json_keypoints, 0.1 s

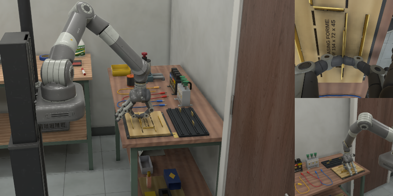R 458 250 17, -3 0 -100, -100 5 3, 0, tips 0 -13 158, 30 118 163, 0 6 160, -30 118 163. Base. Camera 113 -1625 911, 19 91 -38, 98 -20 1
{"arm": {"points": [462.1, 250.0, 136.7, 467.9, 249.3, 16.5, 447.9, 250.2, 17.2], "thumb": [0.0, -13.3, 157.5], "index": [30.3, 117.9, 162.6], "middle": [0.0, 5.7, 159.5], "ring": [-30.3, 117.9, 162.7]}, "base": [0.0, 0.0, 0.000]}

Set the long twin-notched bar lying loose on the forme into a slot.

{"arm": {"points": [462.1, 250.0, 137.0, 467.9, 249.3, 16.7, 447.9, 250.3, 17.4], "thumb": [0.0, 0.6, 148.5], "index": [30.3, 126.5, 155.4], "middle": [0.0, -17.2, 143.5], "ring": [-30.3, 126.4, 155.5]}, "base": [-0.1, 0.0, 0.000]}
